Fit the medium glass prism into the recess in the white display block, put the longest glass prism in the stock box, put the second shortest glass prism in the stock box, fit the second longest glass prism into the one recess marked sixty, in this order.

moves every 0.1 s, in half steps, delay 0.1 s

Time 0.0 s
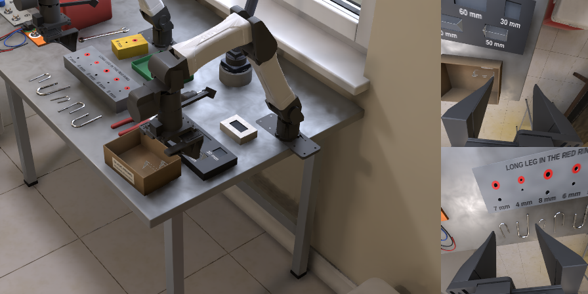C539 R394787712502600501563500422075 L487789597502600502563501422075

hold
L503504512503500498500
L509510532507500493491
L516520559513498487500
L525526584517498482500
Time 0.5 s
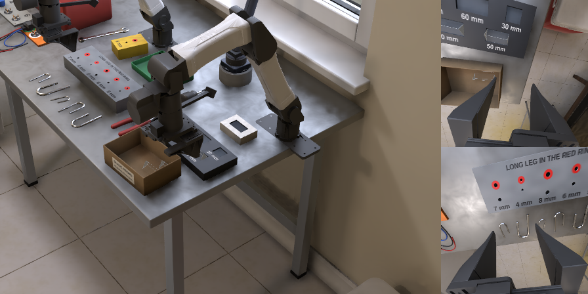C539 R394787712502600501563500422075 L489791602506600506563501422066

L528530592520500483500
L527532583518500484500
L519532559513498487500
L511532536509498492500
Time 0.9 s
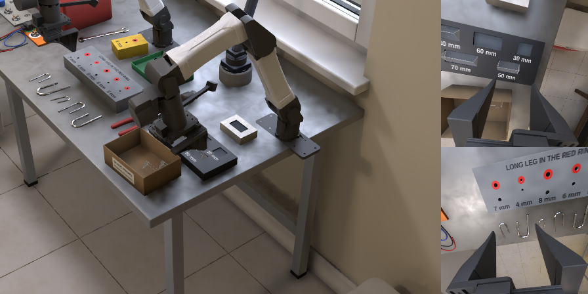C539 R394787712502600501563500422075 L493797617517597518564503423066

L504526517
L500520507
L499512503502500499500
L499508503
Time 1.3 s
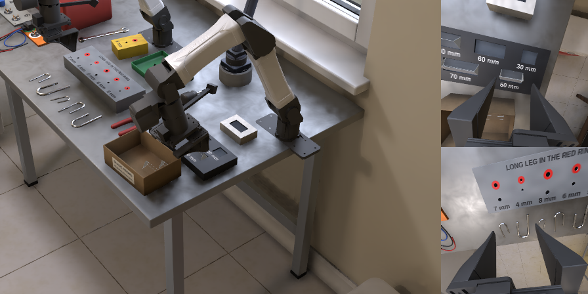C539 R394787712502600501563500422075 L494800618518597519564504423066

hold
hold
hold
L497512507
L496520509
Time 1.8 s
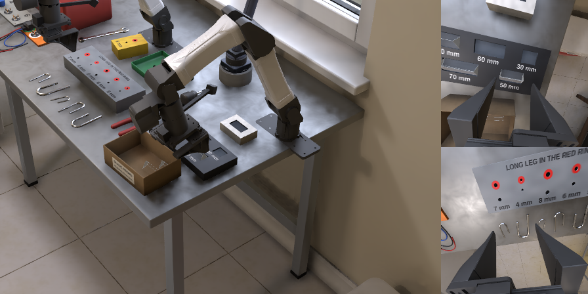C539 R394787712502600501563500422075 L494801618518596519564504423066

L496528509
L497530507
L498528504
L499522506
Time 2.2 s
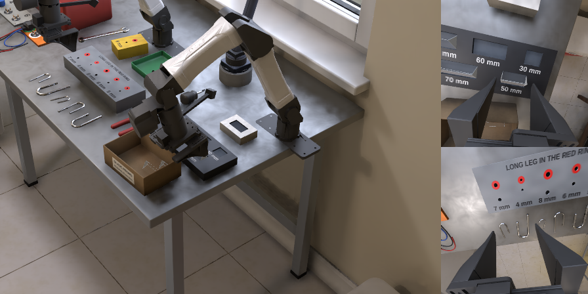C539 R394787712502600501563500422075 L493806619518596520564504423066

L499516506
L500512504
L499508503502500499500
hold
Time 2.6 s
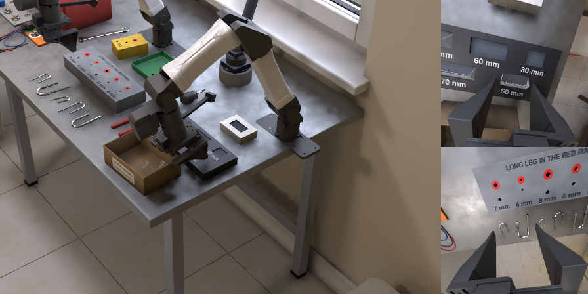C539 R394787712502600501563500422075 L493808620518596519564503423066

hold
L499502503502500499480
L499504503
hold
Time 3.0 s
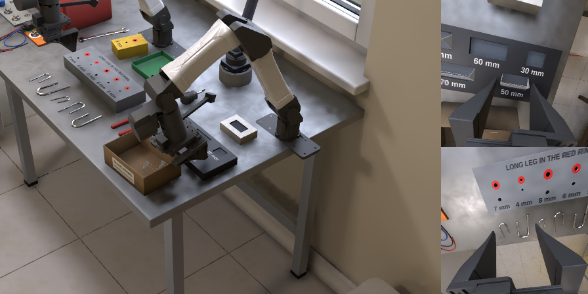C539 R394787712502600501563500422075 L493808620519596520564503423049

hold
hold
L498504504500500500496
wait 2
L500484507
L507468515
L528462532
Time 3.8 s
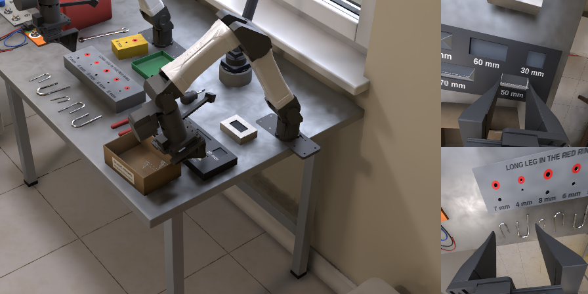C539 R394787712502600501563500422075 L493807620519596520564503423049

L551466553
L572476572
L581484581
L582490583502498499500
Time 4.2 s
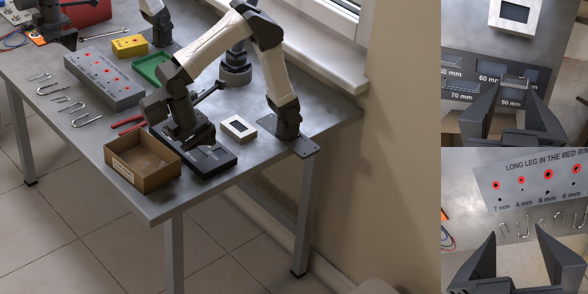C539 R394787712502600501563500422075 L503801630519596519563503423049

L577492579
L566496569
L554502558
L537512543
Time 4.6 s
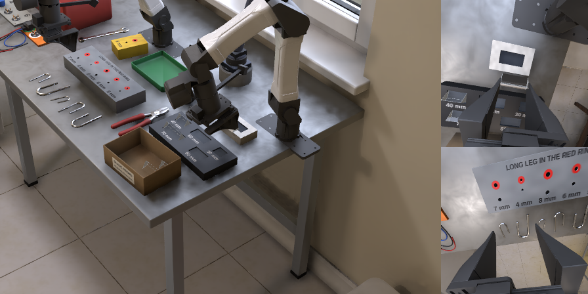C539 R394787712502600501563500422075 L516800644519596520564503423049

L522518531
L509518518
L504512510
hold
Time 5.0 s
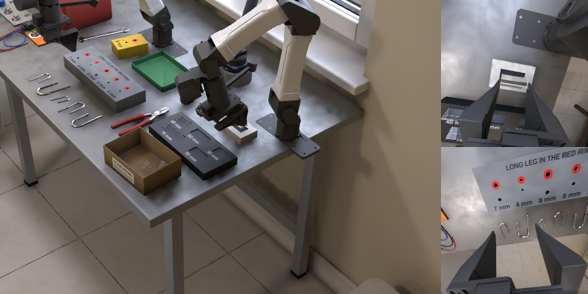C539 R394787712502600501563500422075 L520803649519596520564503423049

hold
hold
L500506504
L500510507
L501510509
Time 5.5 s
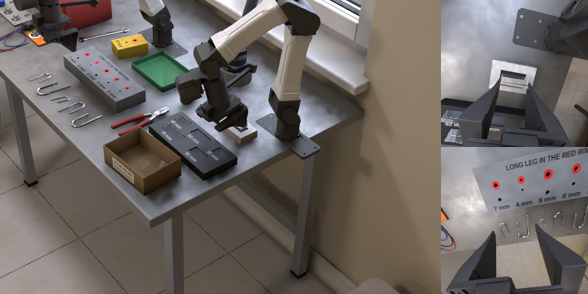C539 R394787712502600501563500422075 L520804649519596520564503423049

L502508506
L500508504
L500506504
hold
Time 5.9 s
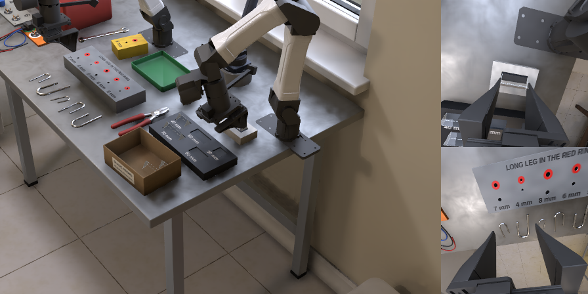C539 R394787712502600501563500422075 L520806650519596520564503423049

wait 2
L502502503
hold
L502502503
L502504503
hold
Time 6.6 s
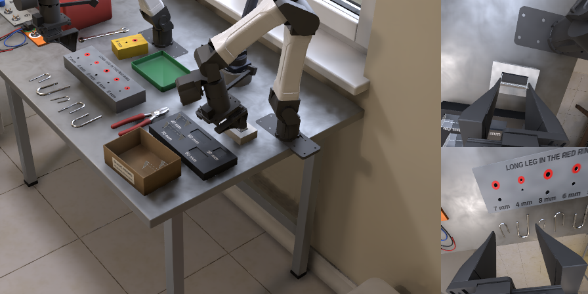C539 R394787712502600501563500422075 L520806650519596520564503423049

L502504503
L501508502
L502510503
L500508504
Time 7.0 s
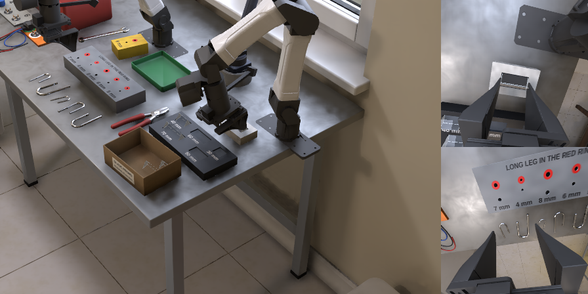C539 R394787712502600501563500422075 L520807650519596520564503423049

hold
hold
L501504502502498499510
L501504502502498499509
hold
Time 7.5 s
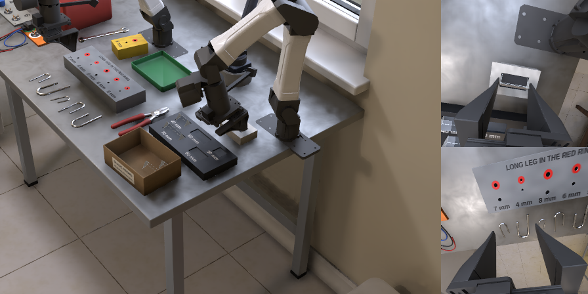C539 R394787712502600501563500422075 L520807650519596520564503423058

hold
L501492502498500501500
L502472499498500504500
L487458494492498510500
L463460490486500519500
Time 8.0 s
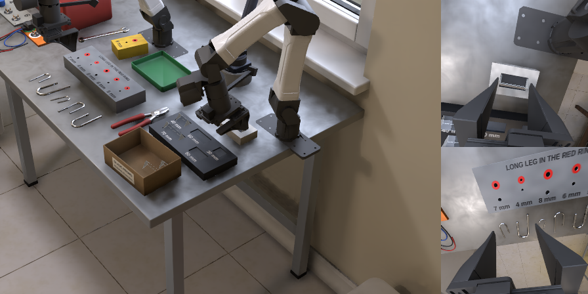C539 R394787712502600501563500422075 L520805650518597519564503423058

L442472487480500525517
L428480487478500528500
L419486485476500530500
L418490483474500531500
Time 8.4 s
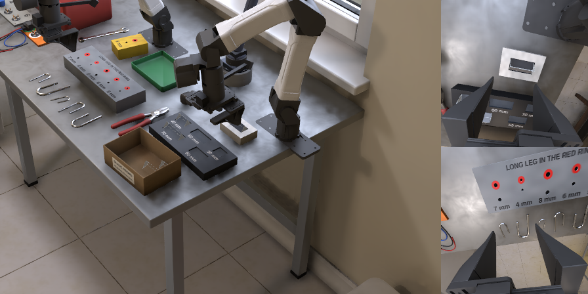C539 R394787712502600501563500422075 L510800648503600507564503423075

L420494482474500531500
L418496483474500531500
L415494483476500530500
L415494483476500530500
